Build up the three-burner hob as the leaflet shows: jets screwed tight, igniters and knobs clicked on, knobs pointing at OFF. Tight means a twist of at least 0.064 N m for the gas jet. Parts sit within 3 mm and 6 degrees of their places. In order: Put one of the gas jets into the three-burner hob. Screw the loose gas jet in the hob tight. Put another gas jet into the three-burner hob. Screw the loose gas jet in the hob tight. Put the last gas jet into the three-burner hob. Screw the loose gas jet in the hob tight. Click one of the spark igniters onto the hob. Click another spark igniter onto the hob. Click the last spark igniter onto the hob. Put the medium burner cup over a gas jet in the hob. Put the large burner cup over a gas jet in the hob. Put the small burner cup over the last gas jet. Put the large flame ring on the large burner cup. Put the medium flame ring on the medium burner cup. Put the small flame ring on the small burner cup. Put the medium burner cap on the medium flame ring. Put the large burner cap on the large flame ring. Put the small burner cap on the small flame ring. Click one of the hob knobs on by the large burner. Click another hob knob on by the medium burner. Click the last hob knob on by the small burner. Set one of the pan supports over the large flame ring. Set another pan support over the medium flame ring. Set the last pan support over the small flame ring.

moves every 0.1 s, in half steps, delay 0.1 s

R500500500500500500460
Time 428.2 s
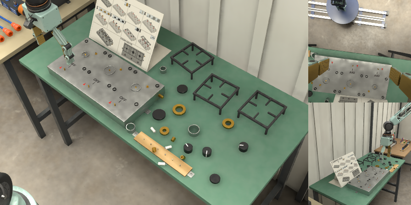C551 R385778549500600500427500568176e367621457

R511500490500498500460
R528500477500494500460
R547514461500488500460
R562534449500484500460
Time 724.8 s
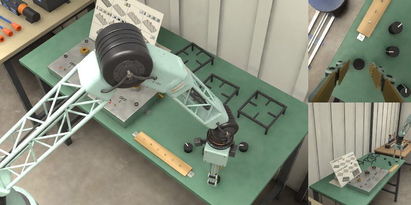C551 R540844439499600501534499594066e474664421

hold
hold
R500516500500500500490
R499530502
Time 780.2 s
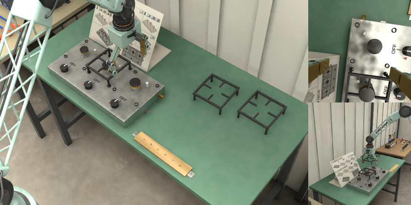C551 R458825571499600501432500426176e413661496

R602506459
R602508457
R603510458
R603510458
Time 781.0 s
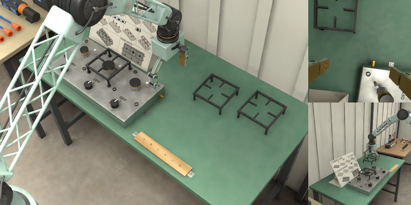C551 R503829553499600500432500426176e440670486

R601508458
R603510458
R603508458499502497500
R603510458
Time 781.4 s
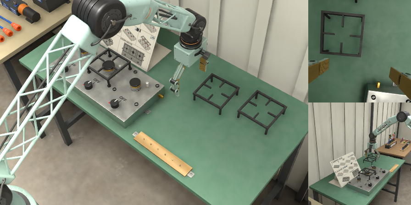C551 R525830545499600500432499426176e452677480

R602510459
R602508459
R602508459
R603510458
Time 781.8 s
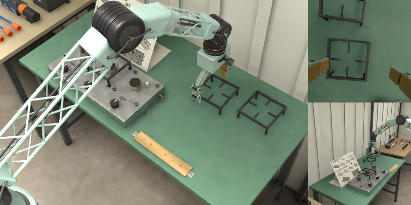C551 R547832536498600500432499427176e465687475

R603510458
R604510460
R602510459
R602510459
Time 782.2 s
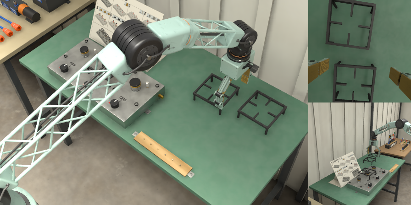C551 R569833527498600500432499427176e478700469

R602510459
R601510461
R591516467
R566524477
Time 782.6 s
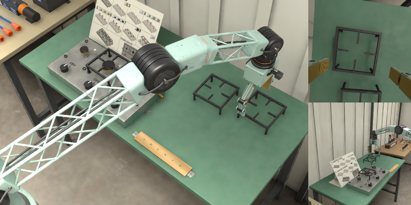C551 R591835518498600500432499427176e490720464

R541526487
R518514497
hold
hold
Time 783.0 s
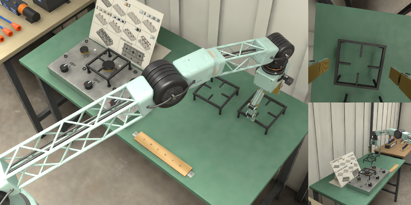C551 R598839515499600500432499427176e495736461

R499502502
R500508500
R502522501
R502534501
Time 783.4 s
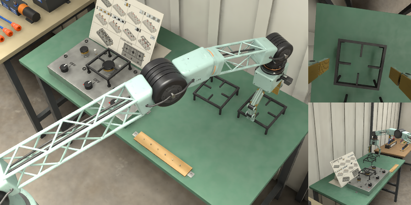C551 R598840515500600500432500427176e495734462

R500536500
R500526500
hold
hold
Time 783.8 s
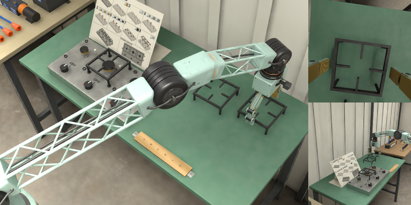C551 R598847515500600500432500427176e496738462

R500498500
R500500500500500500460
R500500500500500500460
R500500500500500500460
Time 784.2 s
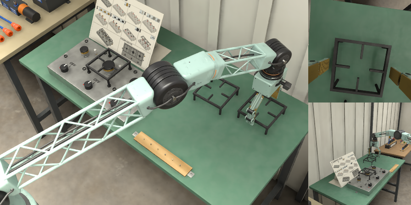C551 R598847515500600500432500427176e496738462

hold
R500502500500500500460
R500498500500500500460
R500498500500500500490
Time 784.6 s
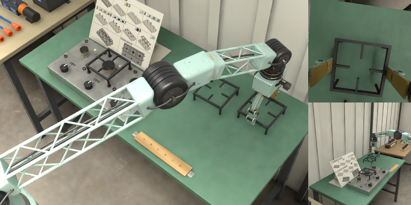C551 R598847515500600500432500427151e496738462

R500498500500500500490
R500500500500500500490
hold
hold
hold
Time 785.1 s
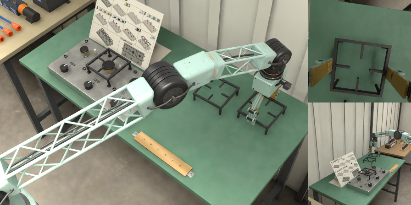C551 R598847515500600500432500427151e496738462

hold
hold
hold
hold
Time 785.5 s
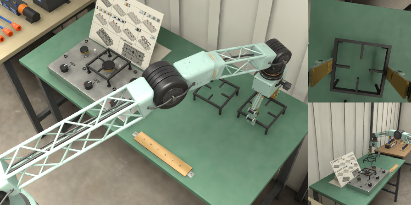C551 R598847515500600500432500427150e496738462

hold
hold
R497468501
R492438502
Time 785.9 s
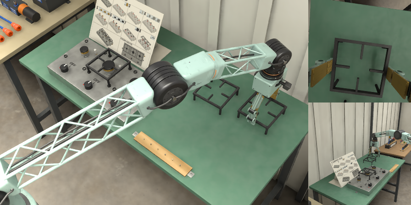C551 R598847515500600500432500427151e496738462

R473422502
R454426502
R436436501
R419458502
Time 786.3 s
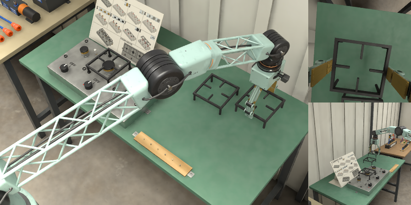C551 R593834516500600500432500427150e491721462

R405482503
R395490506
R389490509
R388494511
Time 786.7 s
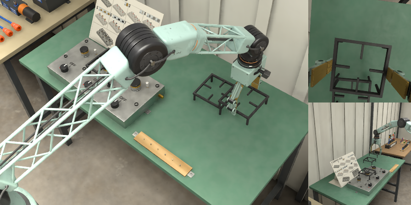C551 R574829516502600501432502427150e479695462

R388494514
R391494518
R390494522
R391496525
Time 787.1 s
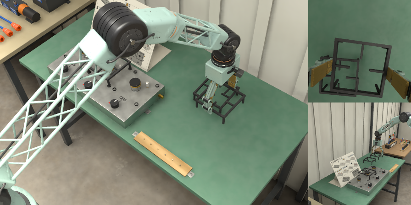C551 R549828519502600501432502427150e466678464

R390496526
R393496529
R394496531
R394496536
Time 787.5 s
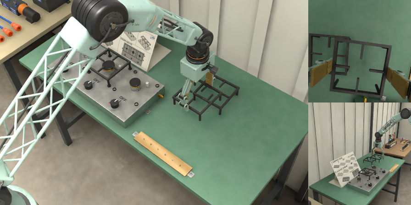C551 R526828524502600500432502427150e454667468

R394494538
R395494541
R398496543
R399496546
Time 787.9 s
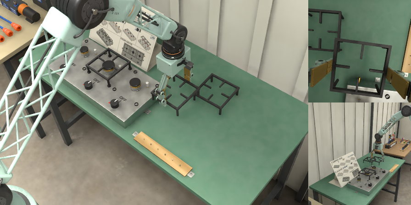C551 R503828532501600500432501427150e441660474

R400496549
R400496552
R402496553501498503500
R404496554
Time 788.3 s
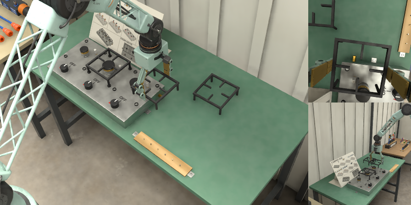C551 R481828542501600500432501427150e429657480

R412502552
R437514539
R463522522
R486516508
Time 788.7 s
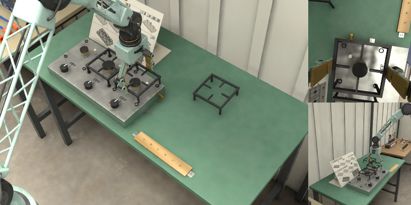C551 R463829552502600499432501426150e418656487

hold
hold
hold
hold
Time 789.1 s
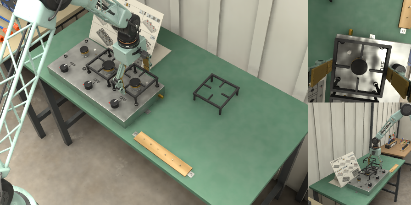C551 R461831553500600500432500426150e419657488

R500502500
R499506502
R499508502
R500506500
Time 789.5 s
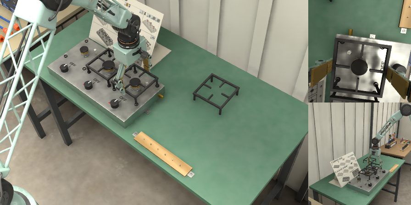C551 R461832553500600500432500426150e419658489

hold
hold
hold
hold
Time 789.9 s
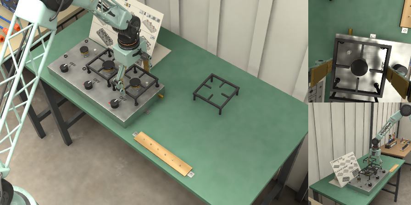C551 R461833553500600500432500426150e419658489

R500502500500500500511
hold
hold
hold
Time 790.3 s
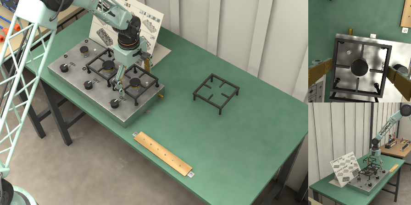C551 R461833553500600500432500426162e419658489

R500484500
R500458500
R518440497500500500514
R548444494
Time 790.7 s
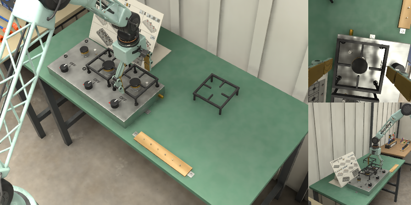C551 R461827553500600501432501426162e418656488

R578468491
R595494490499498502500
R605516489
R608524489
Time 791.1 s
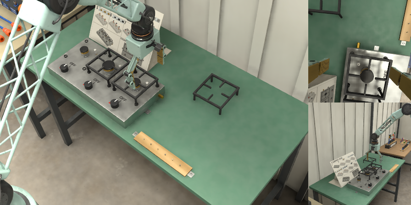C551 R478822552499600500433500426176e424656483

R608522489
R606522488502498497500
R606522488
R606520488500498496500
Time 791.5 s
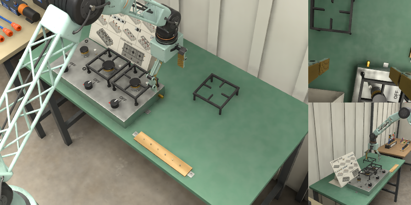C551 R501827549498600500434499425176e438666483

R605522489
R607524490
R608522489500498496500
R608522489
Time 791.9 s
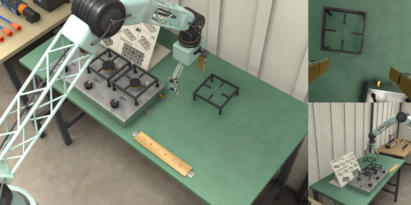C551 R523830547498600499434498425176e452678482

R605522489
R605522489
R590526492
R562532494502498497500
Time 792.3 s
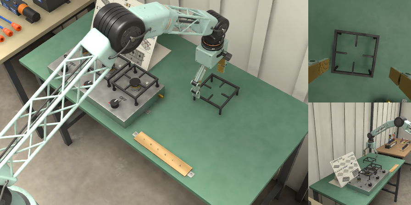C551 R546834545498600499435498424176e465693480

R533528497
R513516498
hold
R499500502500500496500
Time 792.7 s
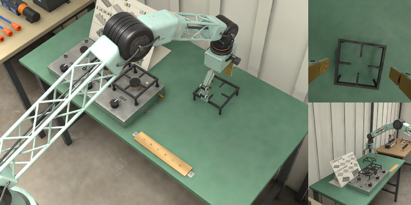C551 R552839544498600500436499423176e470701480

hold
hold
R500516500
R500532500
